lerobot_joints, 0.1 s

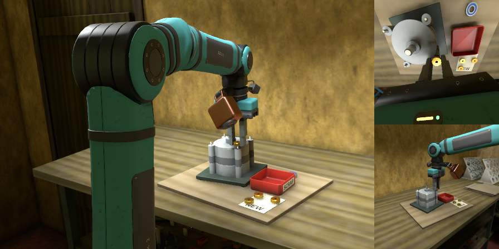R joints -9 3 99 0 77 -172, 680 95 131, 0 0 -100, 1 -100 0, 22. Camera -375 -445 509, 80 54 -26, 54 -84 -7
{"j1.pos": -8.8, "j2.pos": 3.1, "j3.pos": 99.3, "j4.pos": 0.0, "j5.pos": 77.3, "j6.pos": -172.0, "grip.pos": 20}

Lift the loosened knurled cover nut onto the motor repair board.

{"j1.pos": -8.4, "j2.pos": 2.4, "j3.pos": 99.0, "j4.pos": 0.0, "j5.pos": 78.3, "j6.pos": -166.9, "grip.pos": 0}
